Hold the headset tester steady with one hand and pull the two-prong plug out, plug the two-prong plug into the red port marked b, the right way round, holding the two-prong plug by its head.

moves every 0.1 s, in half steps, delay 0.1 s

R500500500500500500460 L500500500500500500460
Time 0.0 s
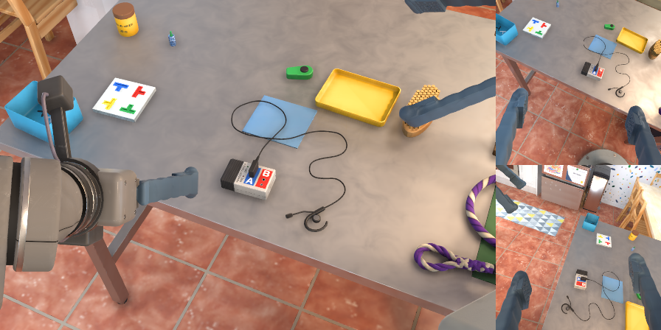C551 R539611375419550531513463592124e652633377 L461633353510573568599497488124e404632261

R500502503500502500460 L503502506500500500460
R500504506501508499460 L508504512499502501460
R499508510503516497500 L515510528499504501460
R499512516505524494460 L522518544497504503460
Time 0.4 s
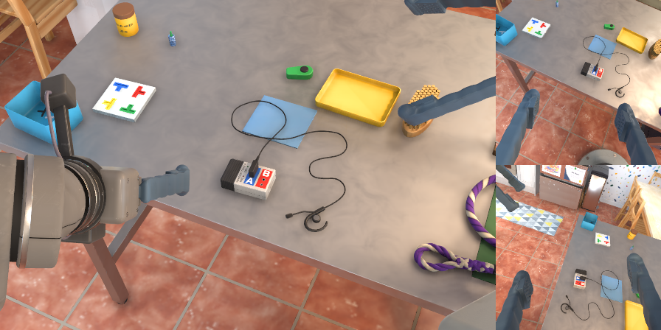C551 R539611376419550532514463592121e652632377 L461633354511573567599497487098e404632262

R501522523507532493478 L528528558496506502460
R503536532505538491500 L533538571494506503460
R502556545501542493500 L539548576494508503460
R500582557495540493500 L539556579494508503483
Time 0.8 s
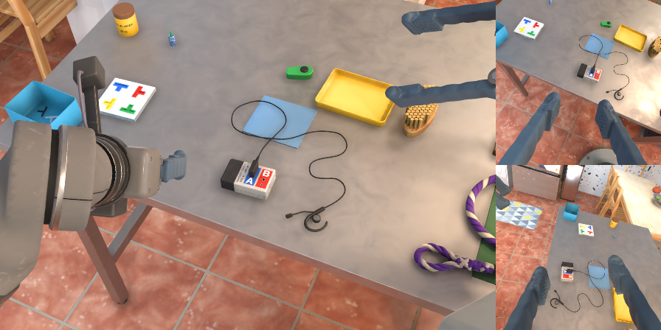C551 R539615379428551546527460588076e650627379 L465637362512575565599498484047e406635273

R496604561489530498500 L540560578494506503500
R493620558485518502500 L537564575493506505500
R487626553482506508500 L539566573493506505500
R481630548482496511500 L537568572492506503500
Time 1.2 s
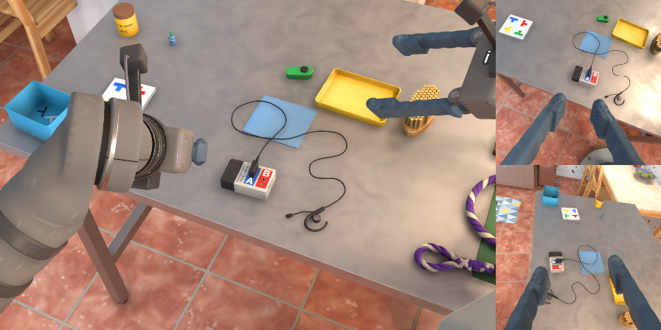C551 R538632390438556555542464583076e649631379 L472648377513578561598499480030e410639287

R472630542482490514500 L534572569492506503500
R468630538484488515500 L533574568492506503500
R463630537487488518500 L533576565490508505500
R459630533488488519500 L532576562490508505500
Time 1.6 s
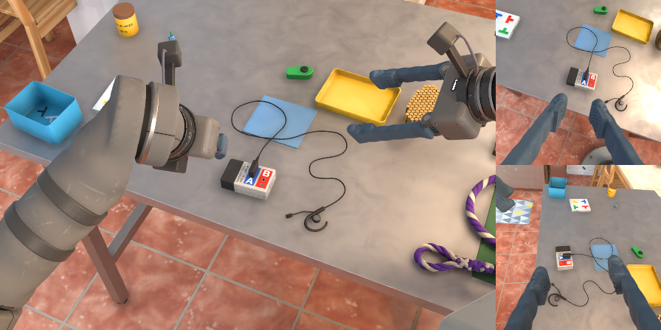C551 R533654397432557546540476588076e654649372 L478660388514581556597500476030e415643297

R455628532488488519500 L532578562489506503500
R452626529489488517500 L531580561489506503500
R447626528491490519500 L528582558489506503500
R445624528492492520500 L527584557489508503500e546534545
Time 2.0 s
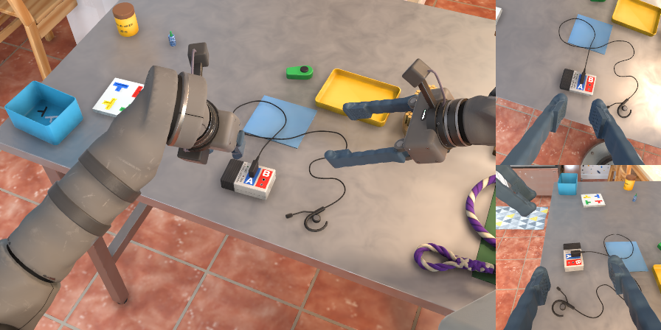C551 R526675402424553538536486592076e654664365 L483673398514585550596500472030e422647306

R440622527492494520500 L525588553489506503500e543524542
R436620528494496519500 L525590550489508503500e539514541
R436612525495498517500 L520586543489506503500
R437598524494500516500 L516578536490506505500
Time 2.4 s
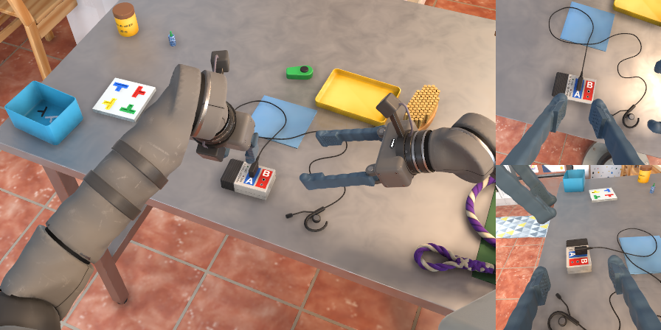C551 R516695406417546533534494594076e649677359 L488687407515589543595500468030e429651314

R447576519495502512500 L511564526492506503500
R458554516495502509500 L508550518
R500500497500500500500 L500494497500500500500
R500506500
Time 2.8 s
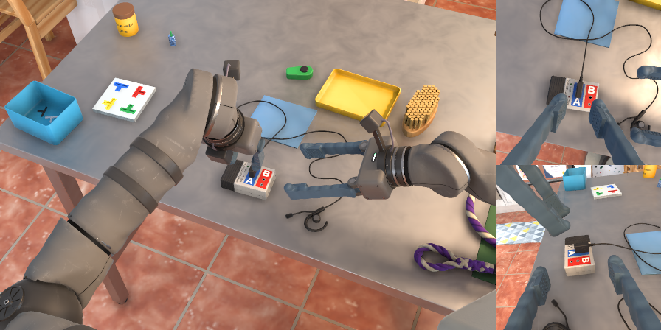C551 R511703408415543532534497594076e643683356 L489697412514591538594500465030e434653318

hold
hold
hold
R500500500500500500500
Re503492506
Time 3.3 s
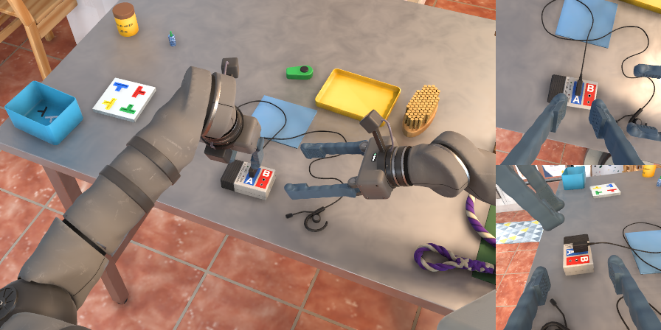C551 R511703409416543532534497594076e643683356 L489694410514591539594500466030e433652318

hold
Re508482512
R500500500
hold
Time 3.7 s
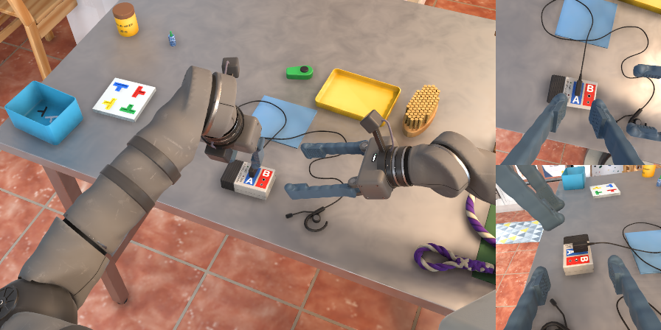C551 R511703409416543532534497594076e644682357 L489694410514591539594500466030e433652318

hold
hold
hold
Re506484511
Re511466524
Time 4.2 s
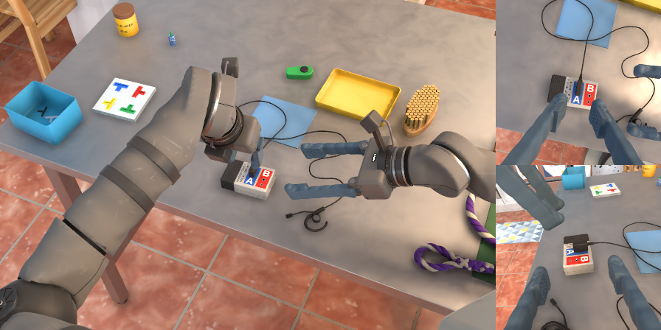C551 R511703409416543532534497594076e644681358 L489694410514591539594500466030e433652318

Re513452533
Re513446536
Re510450534
hold
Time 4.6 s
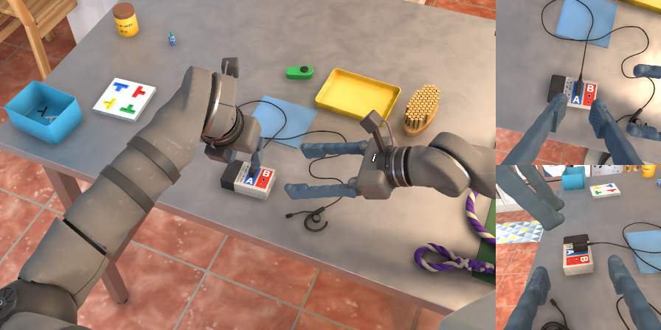C551 R511703409416543532534497594076e646675362 L489694410514591539594500466030e433652318

hold
hold
hold
R485502505 L500510506
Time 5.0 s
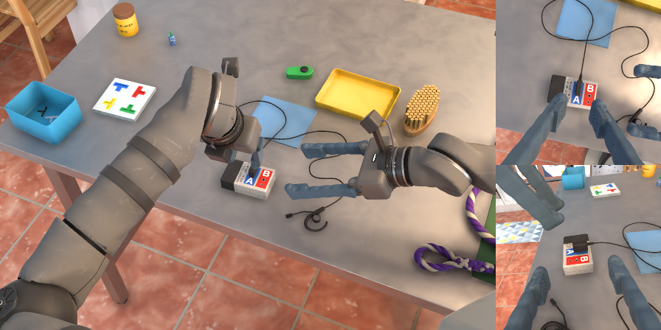C551 R511703409416543532534497594076e647671365 L489694410514591539594500466030e433652318

R469504510499500501500 L503524511
R446514518499500504500 L505542518
R433526523497502506500 L509556522499500501500
R430540523497502506500 L511560524
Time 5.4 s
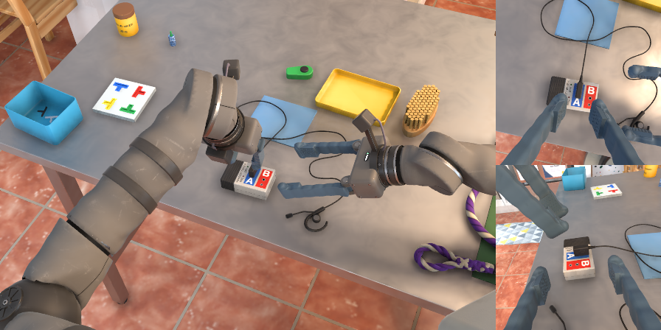C551 R507704410415543532534498594076e643672366 L489697412514591539594500466030e434653318

R439548520e435526506 L510558525
R455552516 L508550521500502500500
R469548510 L506542517
R482540508 L505532513
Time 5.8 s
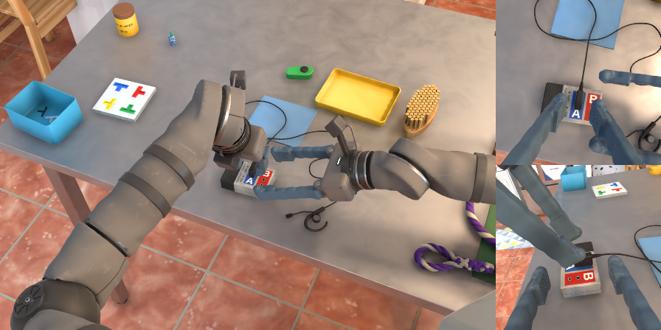C551 R497711414414541532535500594076e632677367 L491707416514591538594500466030e438657320

R490532502 L505524510
R496520502
L502508504
hold
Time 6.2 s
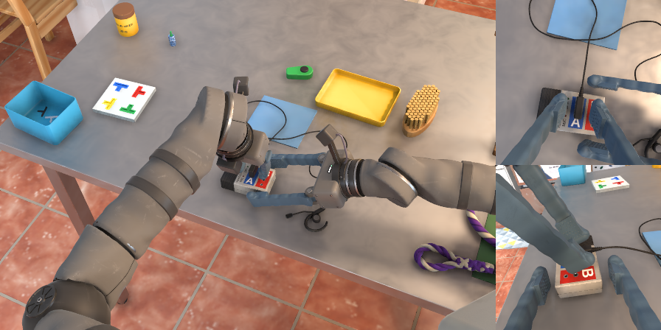C551 R495717414414541532535500594076e628679366 L492711418514591538594500465030e440659321

hold
hold
R500500500499500501460 L500498500500500500470
R500500500499500501460
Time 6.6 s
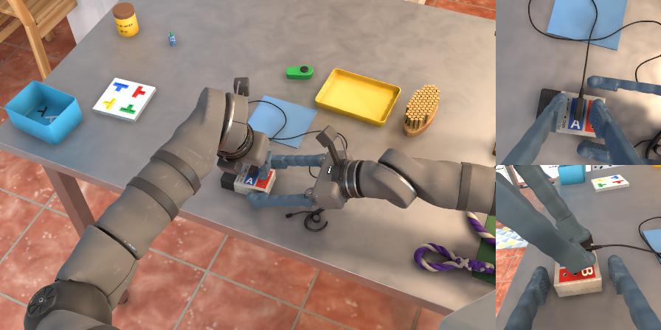C551 R495717415415541532535499594076e628679366 L492712418514591538594500465030e440660321

R500502500500500500460
R500500500500500500460
R500500500500500500460
R500500500500500500490 L499500499
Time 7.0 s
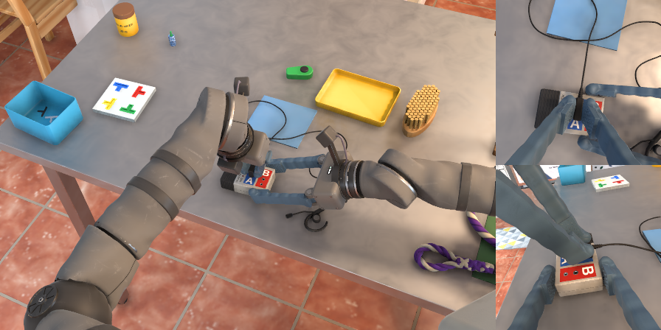C551 R494717414414541532535500594054e628679366 L492711418514591538594500465009e440660321

R500500500500500500490
R500500500500500500490
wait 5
R503508500
R504516498
R504520498 L500494500
R504524498 L500488500
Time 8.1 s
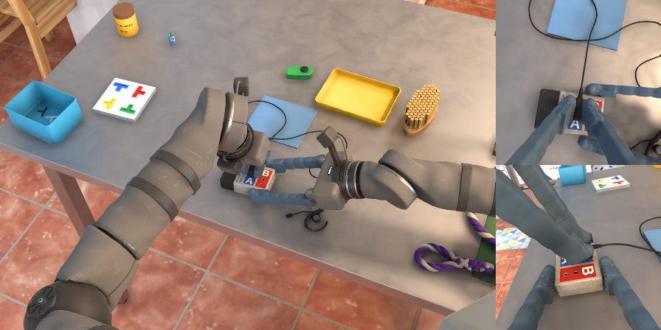C551 R494717414414540532535500594054e628679366 L492711418514591539594500465009e440660321

L500478500
L500468500
R504520498 L499458501
R503516500 L499454501500498500500
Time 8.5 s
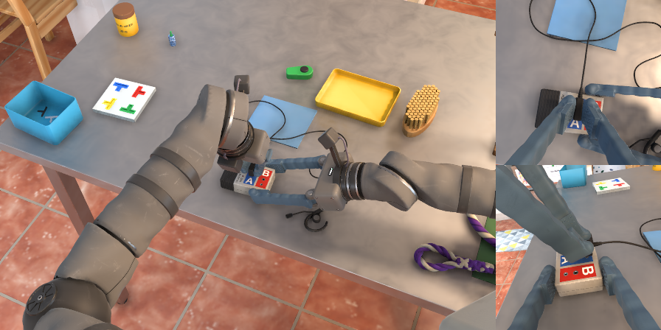C551 R494717414413539532534500594054e629680366 L492709418514591538594500466009e440659321

R503510500 L500468500497492497500
R501504501 L501478499494482495500
R501502501 L503482497488468489500e506480514
R501500501 L503486497482454487500e509476519
